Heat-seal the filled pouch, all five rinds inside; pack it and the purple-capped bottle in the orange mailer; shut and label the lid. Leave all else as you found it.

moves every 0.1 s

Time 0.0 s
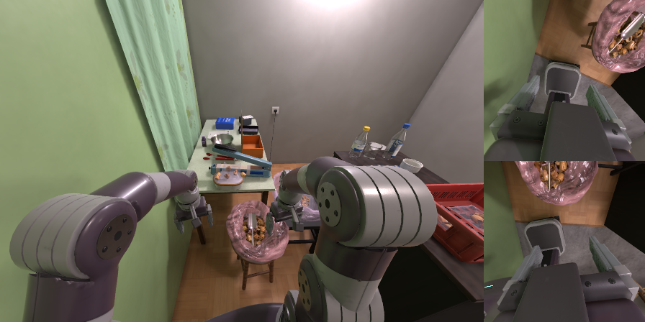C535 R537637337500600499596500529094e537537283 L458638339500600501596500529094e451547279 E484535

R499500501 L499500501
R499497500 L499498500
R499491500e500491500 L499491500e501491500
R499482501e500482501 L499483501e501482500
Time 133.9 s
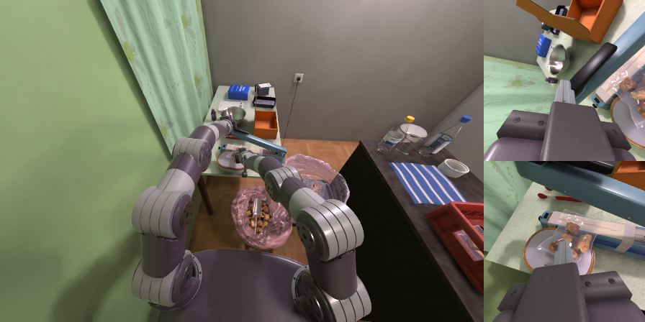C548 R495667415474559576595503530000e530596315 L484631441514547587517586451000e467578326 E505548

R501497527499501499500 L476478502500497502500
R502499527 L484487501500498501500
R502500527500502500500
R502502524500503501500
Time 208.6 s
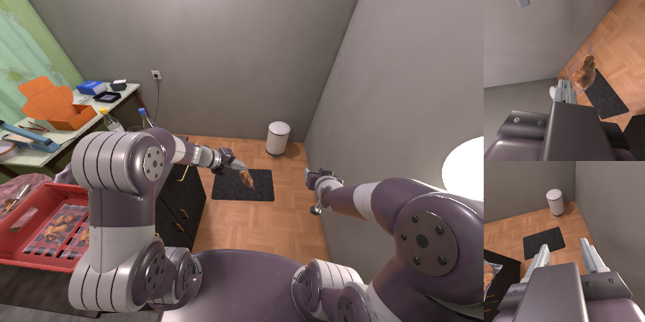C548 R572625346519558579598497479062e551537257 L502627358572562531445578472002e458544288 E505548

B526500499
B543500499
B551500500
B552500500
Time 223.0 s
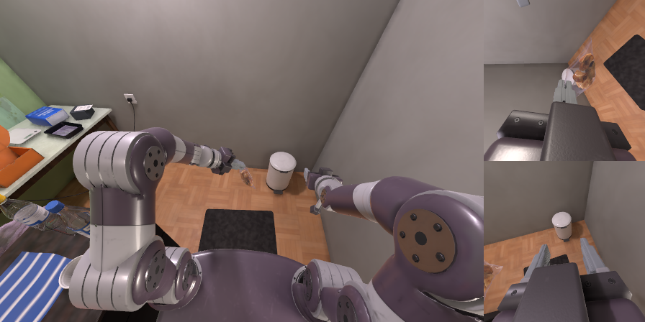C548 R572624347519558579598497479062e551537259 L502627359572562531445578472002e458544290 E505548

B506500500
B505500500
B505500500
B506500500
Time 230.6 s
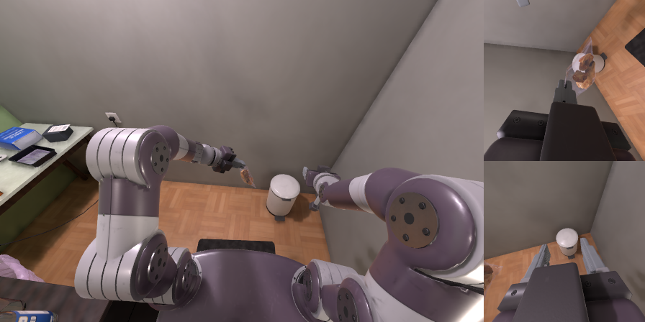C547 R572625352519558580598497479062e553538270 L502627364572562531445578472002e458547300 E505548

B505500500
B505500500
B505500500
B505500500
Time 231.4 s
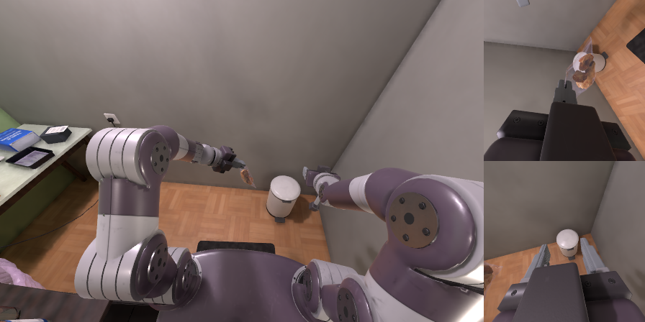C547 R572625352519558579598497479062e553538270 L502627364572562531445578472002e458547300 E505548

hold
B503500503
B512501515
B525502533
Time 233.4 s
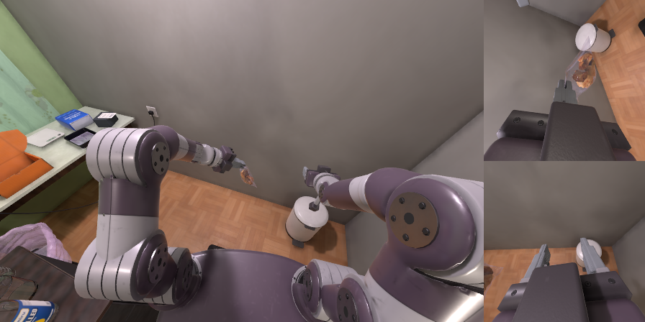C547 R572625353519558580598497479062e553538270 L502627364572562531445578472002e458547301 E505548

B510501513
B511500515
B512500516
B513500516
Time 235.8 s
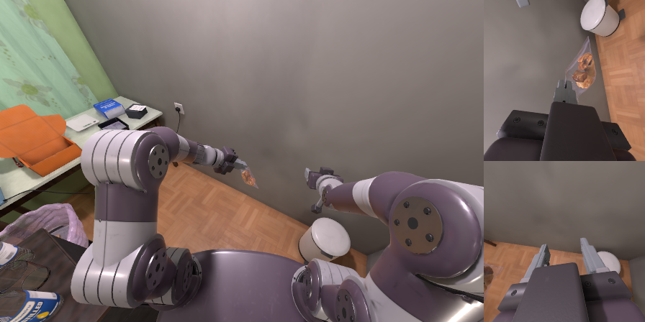C548 R575625349519558579598497479062e556538265 L505627361572562531445579472002e462546295 E505548

B501501502
B502500502
B502500503
B503500503
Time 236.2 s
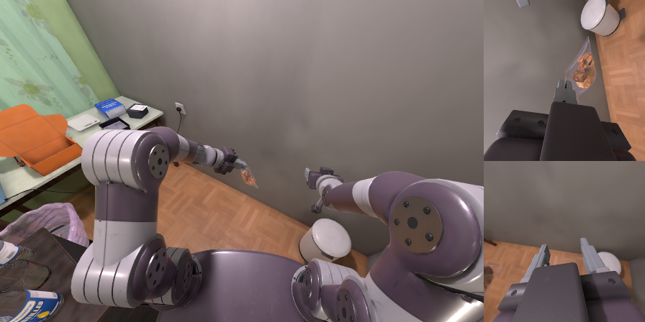C548 R575625349519558579598497479062e556538265 L505627361572562531445579472002e462546295 E505548

B503500504
B503500504
B503500505
B504500505
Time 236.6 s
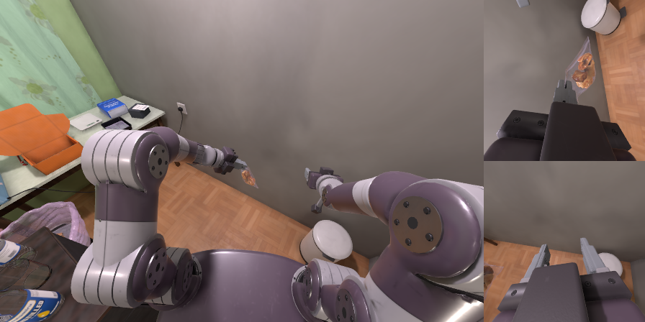C548 R575625349519558579598497479062e556538265 L505627361572562531445579472002e462546295 E505548

B504500506
B504501506
B504501506
B505500506
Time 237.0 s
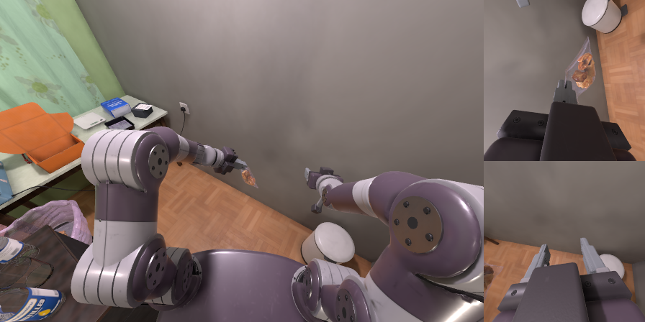C548 R575625349519558579598497479062e556538265 L505627361572562531445579472002e462546295 E505548

B505500506
B505500507
B505500507
B506500507
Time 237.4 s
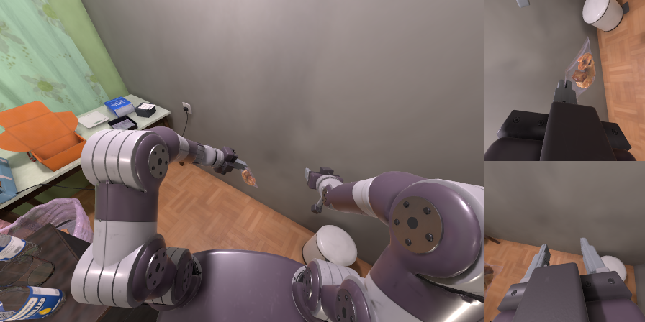C548 R574625349519558579598497479062e555538265 L505627361572562531445578472002e461546294 E505548

B506501507
B506501508
B507500508
B507500507
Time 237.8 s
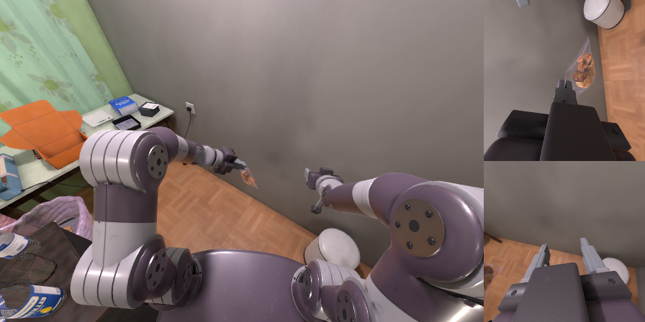C548 R574625349519558579598497479062e555538264 L504627361572562531445579472002e461546294 E505548

R502502501 B507500507
B506500507
B506500508
B506500508
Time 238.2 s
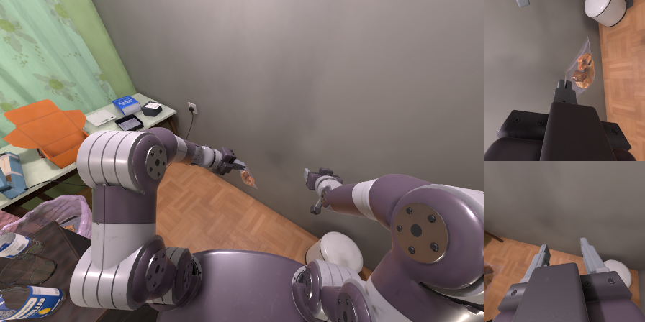C548 R573625348519558579598497479062e553538262 L503628359572562531445578472002e459546292 E505548

B505500507
R500502500 B505500507
B505501507
B505501507
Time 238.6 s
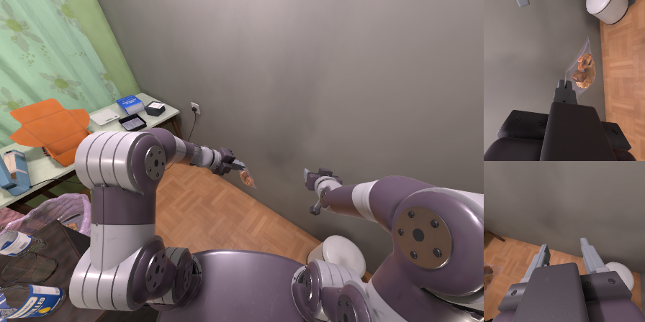C548 R572625347519558579598497479062e552538260 L502627359572562531445578472002e458546291 E505548

B504501506
B503501506
B503501506
B503501506
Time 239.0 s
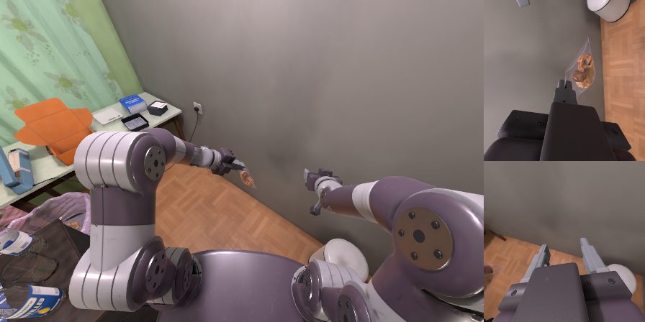C548 R571626346519558579598497479062e550538259 L501628358572562531444578472002e457546289 E505548

B503501505
B502500504
B502500504
B502500504
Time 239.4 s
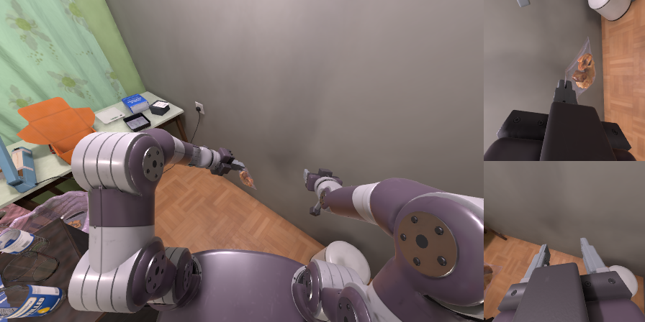C548 R571626345519558579598497479062e549538257 L501628357572562531444578472002e456545288 E505548

B502501503
B502501503
hold
B501500502
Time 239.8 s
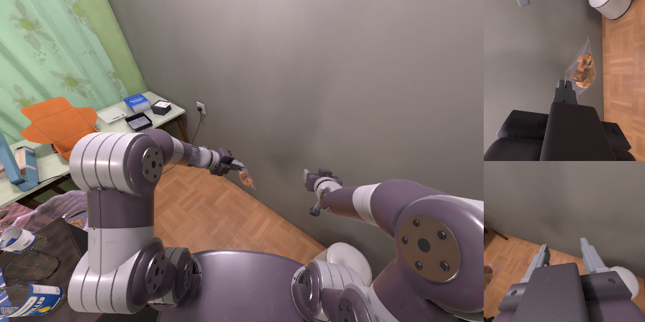C548 R570625345519558579598497479062e549538256 L500627357572562531445578472002e455545287 E505548

hold
B501500501
B502500502
B510500513
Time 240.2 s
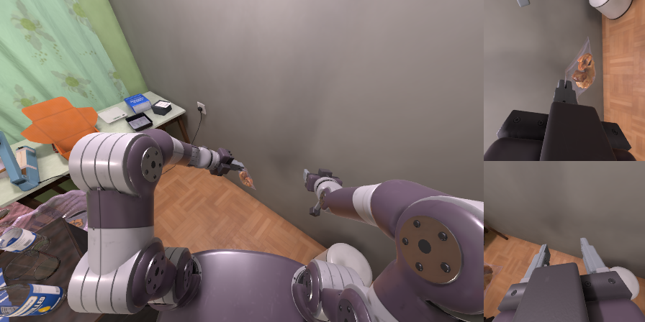C548 R570625345519558579598497479062e549538256 L500627357572562531445578472002e455545287 E505548

B523502530
B536503547
B542504556
R494500502 B541504554
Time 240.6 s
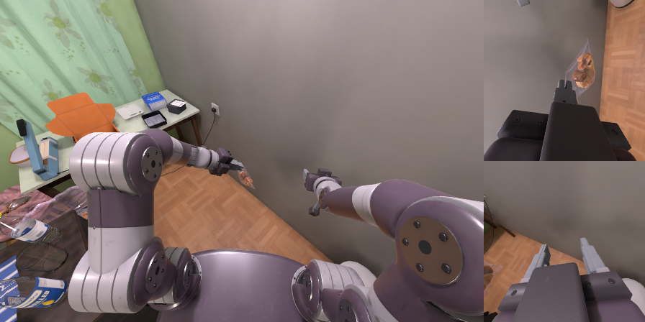C549 R569626345519558579598497479062e548538255 L499628357572562531445578472002e454545287 E505548

B532503542
B517501523
hold
R497493495 B500500501
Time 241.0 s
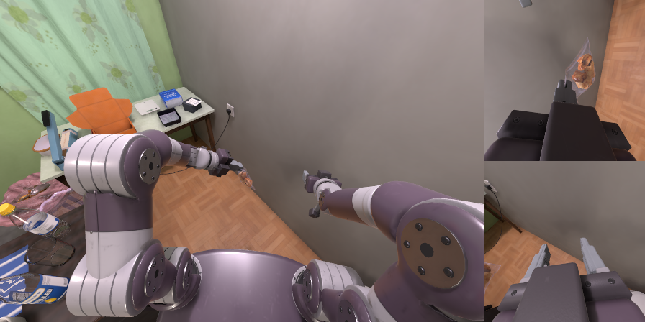C549 R569627343519560578598497479062e548538252 L499628355572562531445578472002e454545283 E505548

R497493499 B501500502
B503500504
B505500506
B506501507
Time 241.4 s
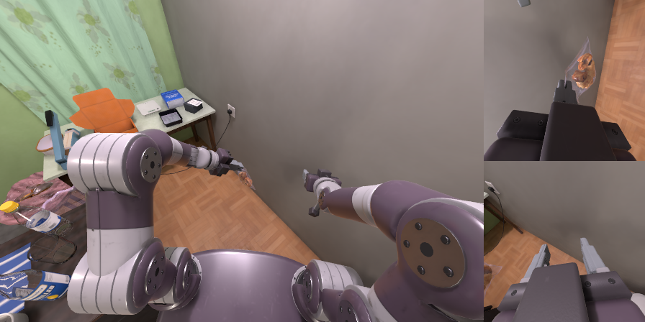C549 R569626344519558579598497479062e548538254 L499627356572562531445578472002e454545286 E505548

B507501508
B507501509
B508500511
B508500512
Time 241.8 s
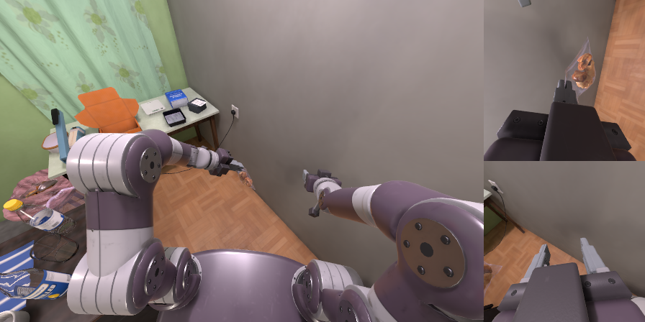C549 R569626344519558579598497479062e548538255 L499627356572562531445578472002e454545286 E505548

B509500513
B510501513
B511501514
B511501514
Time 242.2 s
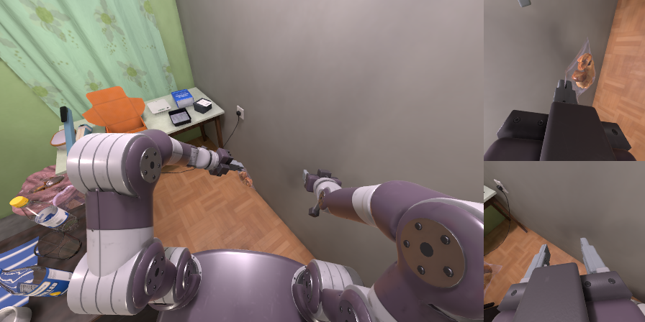C549 R569626344519558579598497479062e548538255 L499627356572562531445578472002e454545286 E505548

B511501515
B511501515
B511501515
B511501515
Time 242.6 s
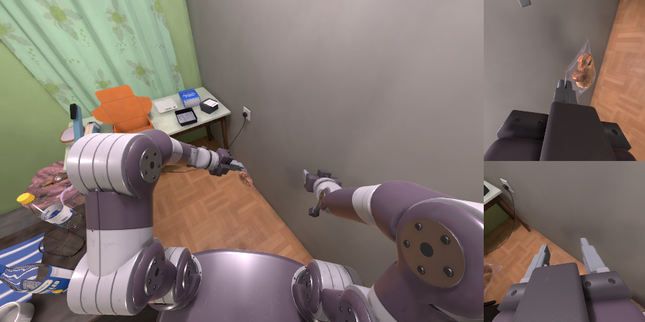C549 R569626344519558579598497479062e548538255 L499627356572562531445578472002e454545286 E505548

B511501515
B511500514
B510500514
B510501513
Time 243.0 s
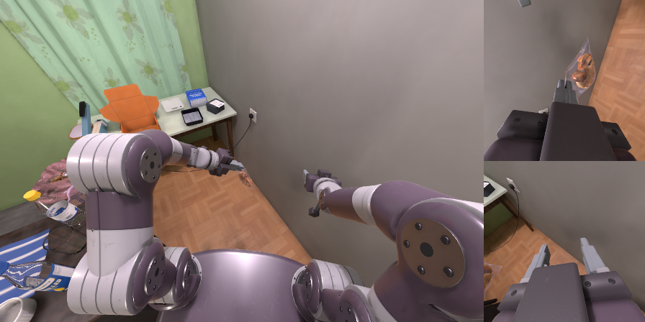C549 R569626344519559579598497479062e548538254 L499627356572562531445578472002e454545286 E505548

B509501512
B508500512
B507500511
B506500510
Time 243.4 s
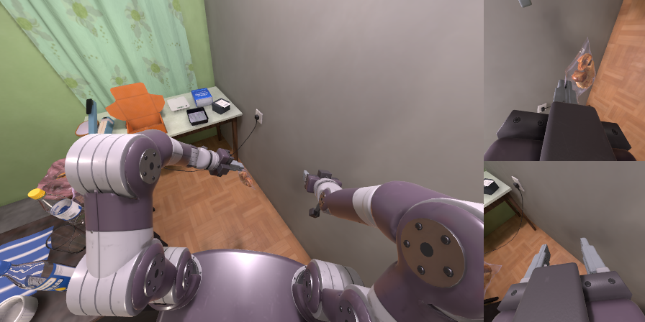C549 R570626343519559578598497479062e549537253 L500627355572562531445578472002e455544284 E505548

B505500508
B504499507
R500493499 B503500505
B502500504
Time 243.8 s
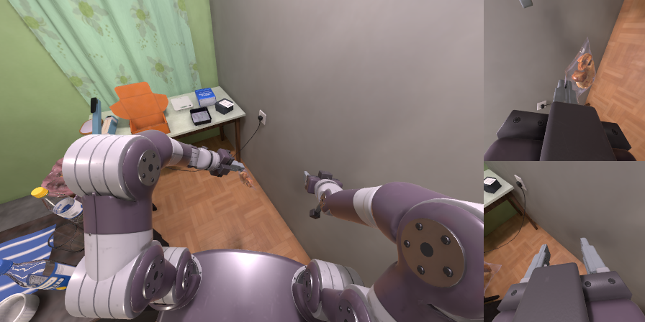C549 R570627342519560578598497479062e549537252 L500627354572562531445578472002e456544282 E505548

hold
hold
B501500501
hold
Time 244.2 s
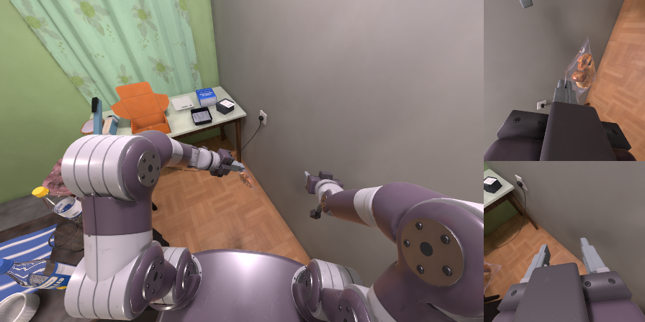C549 R571627342519560578598497479062e549537252 L501627354572562531444578472002e456544282 E505548

R499492500 B501500501
B501500501
B502500502
B502500503
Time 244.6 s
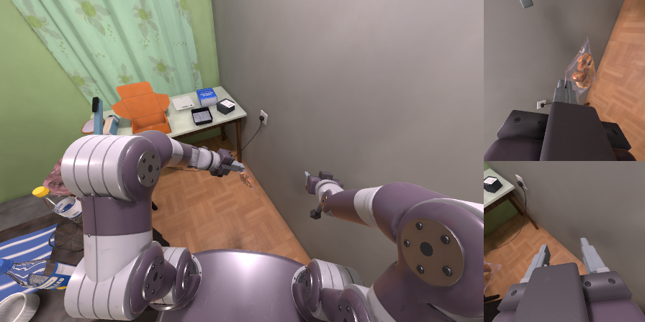C549 R571627342519560578598497479062e550537252 L501627354572562531445578472002e456544282 E505548

B503500504
B503500504
B503500504
B503501504
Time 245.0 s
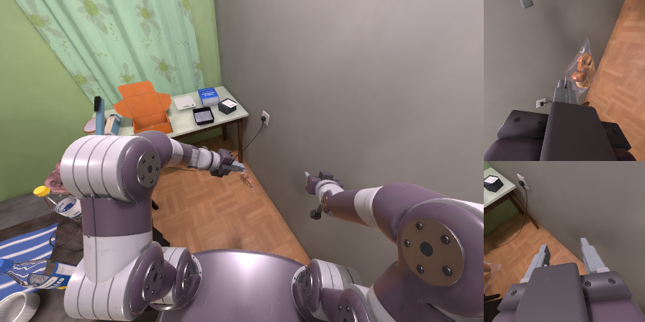C549 R571627341519560578598497479062e550537251 L501627353572562531445578472002e457544280 E505548

B504501505
B505501505
B505500506
B505501506
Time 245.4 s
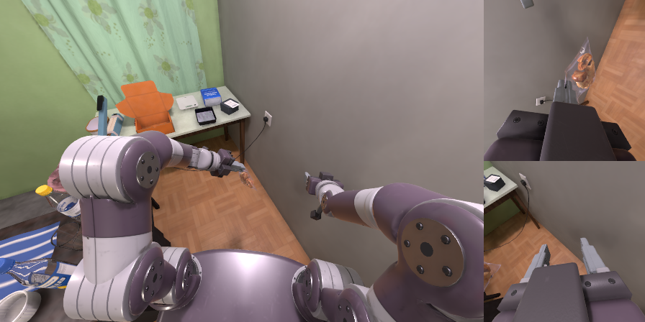C549 R571627341519560578598497479062e551537251 L501627353572562531445578472002e457544280 E505548

B505501506
B505501506
B506500507
B506500507
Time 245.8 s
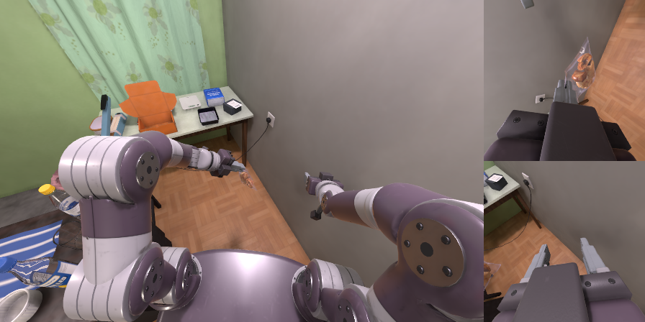C549 R571628341519560578598497479062e551537251 L501627353572562531445578472002e457544280 E505548

B506500507
B505501507
B505501508
B505500508
